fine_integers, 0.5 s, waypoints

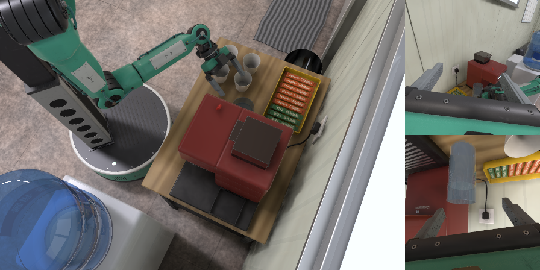R 533 -297 189, 33 -76 -56, 85 50 -16, 110. L 650 30 566, -8 -99 -7, -99 9 -11, 110. Camera 273 -838 1348, 7 32 -95, 94 -34 -4
53265,-29651,18904,10506,20179,-7507,11000,64991,3047,56620,11355,-13821,11952,11000

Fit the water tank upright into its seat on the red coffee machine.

52552,-29374,17278,13603,18479,-6529,11000,64995,3005,56624,11351,-13831,11958,11000
